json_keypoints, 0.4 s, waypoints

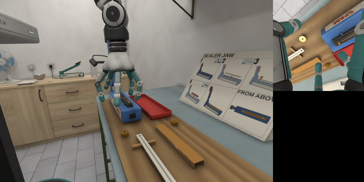R 522 -161 132, -1 0 -100, 99 11 -1, 102, tips 0 -64 147, 110 -36 132, 33 46 147, -34 46 147, -113 -37 129. Camera 473 -615 266, 22 94 -25, 97 -24 -4
{"arm": {"points": [523.0, -160.8, 252.2, 460.7, -167.7, 132.9, 582.3, -154.2, 131.4], "thumb": [0.0, -63.9, 147.0], "index": [110.2, -35.9, 131.6], "middle": [33.3, 45.7, 147.0], "ring": [-33.7, 46.2, 147.0], "little": [-112.6, -36.7, 129.4]}}

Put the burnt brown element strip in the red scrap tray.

{"arm": {"points": [525.2, -130.7, 257.2, 478.6, -136.1, 137.7, 569.1, -125.2, 136.7], "thumb": [0.0, -50.3, 147.0], "index": [112.2, -36.4, 129.6], "middle": [22.3, 30.5, 140.0], "ring": [-22.7, 31.0, 141.1], "little": [-112.9, -36.7, 129.1]}}
